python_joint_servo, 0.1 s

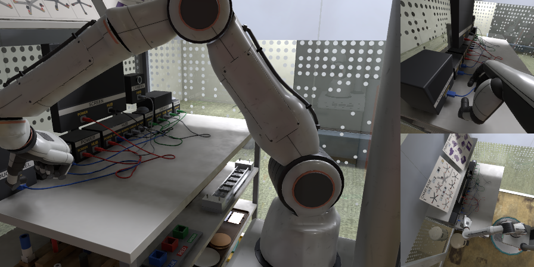R joints -24 27 94 -75 78 131, 713 83 53, 48 -5 -87, -6 -100 3, 22, tips 24 36 156, 24 97 157, 9 62 97, -14 57 87, -31 56 79. Torso joints 442. Base. Camera -1 608 415, 40 -87 -30, -91 -42 -1
arm.servo_j([-0.417, 0.470, 1.649, -1.308, 1.360, 2.285])
arm.gripper.move(0.022)
arm.move_thumb(0.024, 0.036, 0.156)
arm.move_index(0.024, 0.097, 0.157)
arm.move_middle(0.009, 0.062, 0.097)
arm.move_ring(-0.014, 0.057, 0.087)
arm.move_little(-0.031, 0.056, 0.079)
torso.move(0.442)
base.move(0.000, 0.000, 0.000)

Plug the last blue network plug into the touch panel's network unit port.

arm.servo_j([-0.450, 0.337, 1.764, -1.305, 1.408, 2.267])
arm.gripper.move(0.023)
arm.move_thumb(0.024, 0.035, 0.155)
arm.move_index(0.024, 0.097, 0.156)
arm.move_middle(0.009, 0.062, 0.105)
arm.move_ring(-0.014, 0.057, 0.089)
arm.move_little(-0.030, 0.056, 0.080)
